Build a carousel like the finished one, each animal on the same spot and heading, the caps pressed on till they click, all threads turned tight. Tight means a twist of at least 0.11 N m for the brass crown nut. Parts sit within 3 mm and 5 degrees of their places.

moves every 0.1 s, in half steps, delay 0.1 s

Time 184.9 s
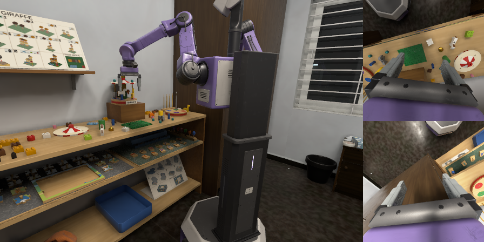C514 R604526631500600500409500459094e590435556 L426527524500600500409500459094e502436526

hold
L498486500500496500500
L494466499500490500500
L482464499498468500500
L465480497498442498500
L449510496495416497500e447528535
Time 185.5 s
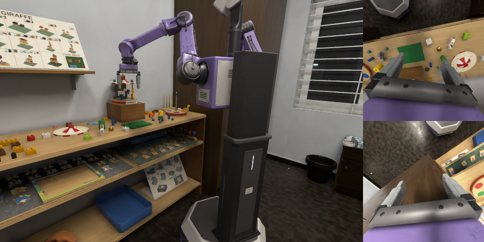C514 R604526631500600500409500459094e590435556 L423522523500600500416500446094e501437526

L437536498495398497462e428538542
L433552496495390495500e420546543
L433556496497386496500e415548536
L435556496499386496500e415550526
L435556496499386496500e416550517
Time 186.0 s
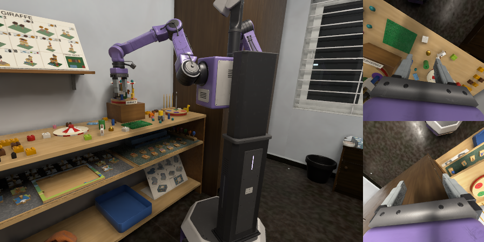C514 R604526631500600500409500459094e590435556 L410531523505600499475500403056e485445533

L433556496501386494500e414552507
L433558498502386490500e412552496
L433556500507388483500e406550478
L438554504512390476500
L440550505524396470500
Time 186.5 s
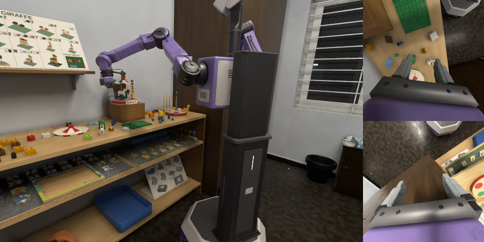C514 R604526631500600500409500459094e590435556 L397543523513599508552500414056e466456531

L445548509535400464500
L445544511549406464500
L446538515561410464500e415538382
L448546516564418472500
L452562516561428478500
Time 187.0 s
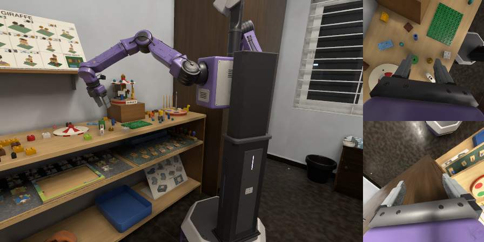C514 R604526631500600500409500459094e590435557 L386552525518585549594500465056e447463511

L463570512549446488500
L475570508532466495500
L486552504
hold
L500510502
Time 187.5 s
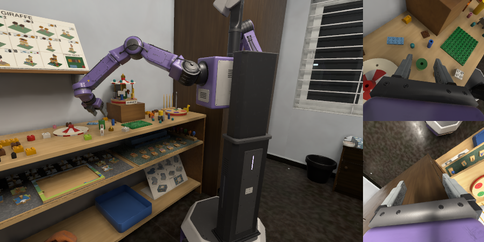C514 R604526631500600500409500459094e590435556 L380564526508571570599500489056e440472500

hold
hold
hold
L500516502
L500532502
L502550502500498498500
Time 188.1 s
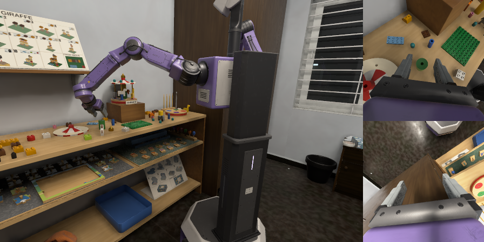C514 R604526631500600500409500459094e590435556 L380565526507571570599501489056e440474500

L500556500e486540498
L500554500e488538500
L500546500e490534500
L500530500e494522499
L500514500500500502500
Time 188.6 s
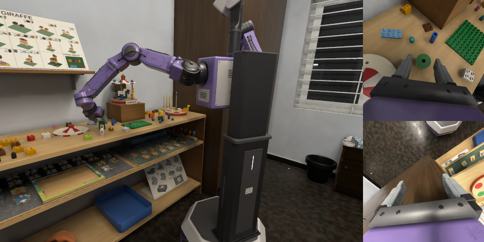C514 R604526631500600500409500459094e590435556 L381576527508571570599499490056e437481499

hold
hold
hold
R526500500e527490506 L500500500500500500460
R555500502e546484511 L500496500500500500460
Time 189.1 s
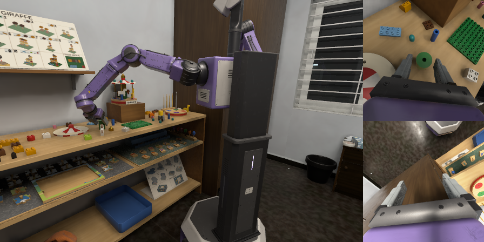C514 R605526631500600500409500459094e591435557 L380577527507571570599500490054e437481499

R596500505e560482521 L502476500500500500460
R624498505e553490526 L509452505500502500490
R631482496500508500500e543490516 L535428519500514500490
R621474481500516500500e535490501 L566418534500526500490
R613502462500528498500e528492500 L597418552500540500500
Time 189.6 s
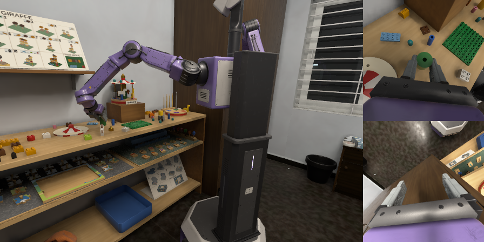C514 R627524631499600500407499462094e602432560 L385568529511571570599500484034e440473502

R615546446500536498466e525500516 L621424562500550498500
R618584437500542498500e516510540 L634428570500556498500
R621600434500546500500e525514557 L641430573500558498500
R621606432500548498500 L641430573502560498500
R621606430500548498500 L641432571502560498500e574436547
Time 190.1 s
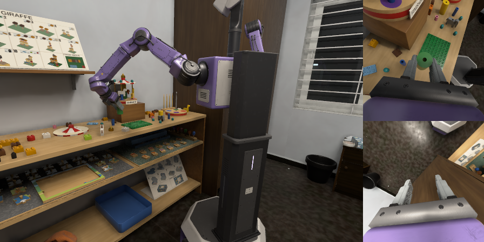C514 R648535621499600500401499486060e606433565 L407554541532571562589500454034e450460510

R622604428500546498500 L640432569502560498500e578442546
R623604430500546498500 L640432569500558500500
R623606430500546498500 L640432569500558500500
R623606430500548498500 L640432569500558500500e586452529
R623606430500548498500 L640432567500560498500e585460525
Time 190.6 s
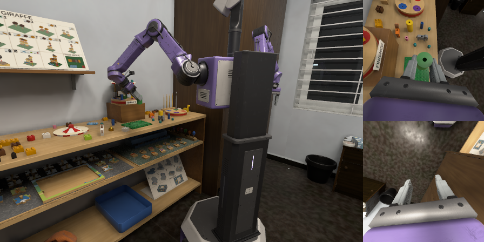C514 R675559606499600500403499522060e629439580 L438539557556571543560501420034e469445520

R623604430500548498500 L638434565500560498500e583466523
R623606430500546498500 L636432566500558498500e580470518
R621606430500546498500 L636432566500558498500e575474513
R623606430500546498500 L634432566500558498500e569480511
R623606430500548498500 L632434564500558498500e560486511
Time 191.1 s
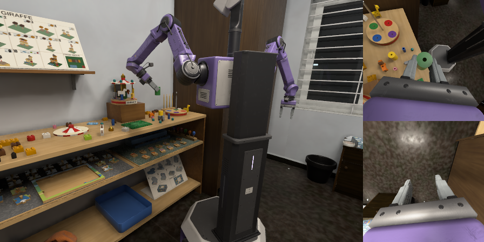C514 R697578594499600500413499550060e651451584 L463527570568571519527500404034e483440524

R623606430500548498500 L625440563500556498500
R621606432500548498500 L614452557500550500500
R621606432500548498500 L586482543500538500500
R621604432501546496500 L555512528500524500500
R613602436501544496500 L527522514502512498500
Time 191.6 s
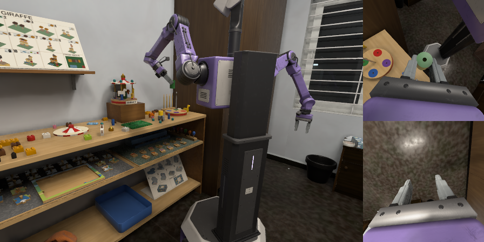C514 R724602578499600499437500577060e677478580 L486518582570571494492499400034e493439527

R599600444501538496500
R571588461502528498500 L502506502
R545574477502518498500
R521548491
R510526498
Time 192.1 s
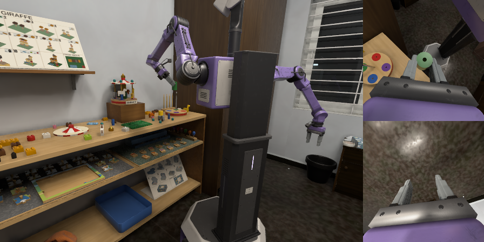C514 R738619570499600500452500588060e685499572 L488520582570571493490500401034e493439529

hold
hold
hold
hold
B500500504
B500500515
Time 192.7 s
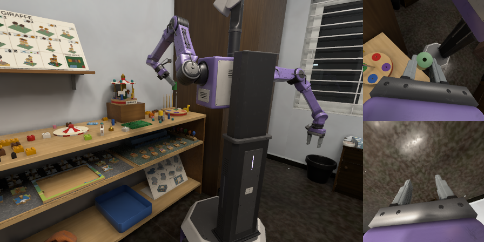C514 R739621570500600500453500588060e685500572 L487520582570571493490500401034e493439529

B500500532
R496498503 L496500499 B500500548
L495500497 B500500561
R496498503 B500500569
R498498502 B500500572
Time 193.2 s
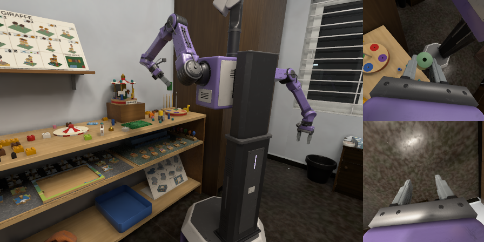C514 R726621595500600500440500580060e671500591 L476520569570571504505500400034e489439515

L500500498 B500500571
B500500565
B500500556
B500500543
B500500528
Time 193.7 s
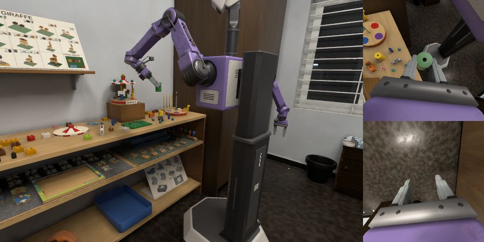C514 R699620629500600500423500564060e648500611 L462520544568571520528501404034e488439496

R502502498 L502500502 B502500511
R504502497 L503500504 B510500501
R504502497 B525500498
B541500499
B551500500
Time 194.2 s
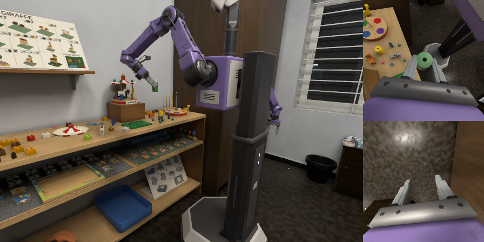C514 R691621637499600501421499561060e639500618 L457520545566571523531501405034e481439501

B553500501
B548500501
L505496495500500500500 B537500500
B520500500
B506500497
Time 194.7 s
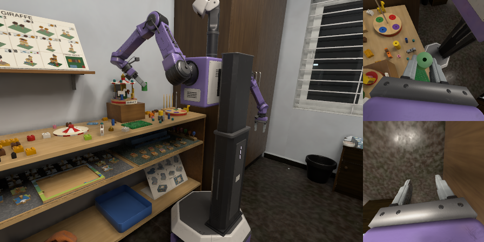C514 R672620653500600500421500561060e623500633 L438521562567571522531500405034e465439515

B499500489
B499500476
R502500498 L500498502 B499500463
B500500452
L501500504 B500500443
